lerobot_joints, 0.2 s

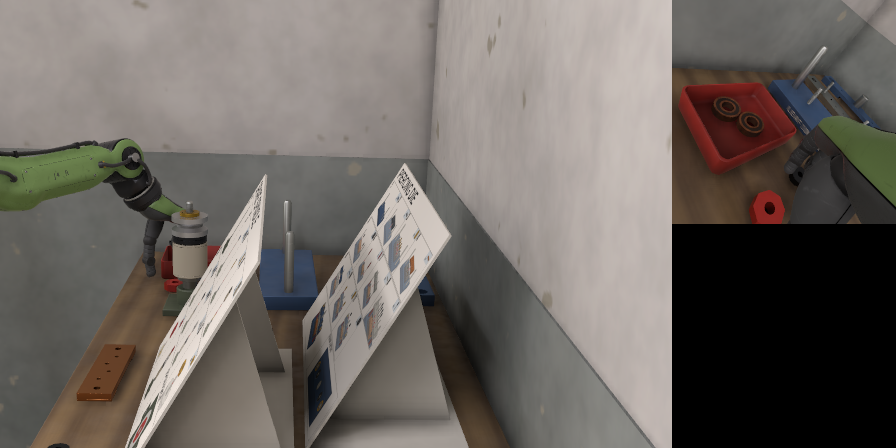R joints 7 15 85 -59 25, 527 -295 46, 0 0 -100, 93 -38 0, 46, tips 15 5 124, 15 88 125, 6 43 74, -10 40 66. Torso joints 885. Base. Camera -558 -1368 518, 80 54 -25, 57 -82 3
{"j1.pos": 7.2, "j2.pos": 14.7, "j3.pos": 85.5, "j4.pos": -58.6, "j5.pos": 24.7, "grip.pos": 48, "thumb_x.pos": 15.3, "thumb_y.pos": 5.0, "thumb_z.pos": 124.4, "index_x.pos": 15.3, "index_y.pos": 88.3, "index_z.pos": 125.5, "middle_x.pos": 6.5, "middle_y.pos": 43.3, "middle_z.pos": 74.1, "ring_x.pos": -9.7, "ring_y.pos": 40.2, "ring_z.pos": 65.9, "t1.pos": 884.8, "forward.pos": 0.0, "left.pos": 0.0, "turn_left.pos": 0.0}

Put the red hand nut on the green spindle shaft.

{"j1.pos": 7.2, "j2.pos": 14.7, "j3.pos": 84.8, "j4.pos": -57.9, "j5.pos": 24.6, "grip.pos": 47, "thumb_x.pos": 15.3, "thumb_y.pos": 4.3, "thumb_z.pos": 124.4, "index_x.pos": 15.3, "index_y.pos": 88.5, "index_z.pos": 125.5, "middle_x.pos": 6.5, "middle_y.pos": 43.3, "middle_z.pos": 74.2, "ring_x.pos": -9.6, "ring_y.pos": 40.2, "ring_z.pos": 65.3, "t1.pos": 884.8, "forward.pos": 0.0, "left.pos": 0.0, "turn_left.pos": 0.0}
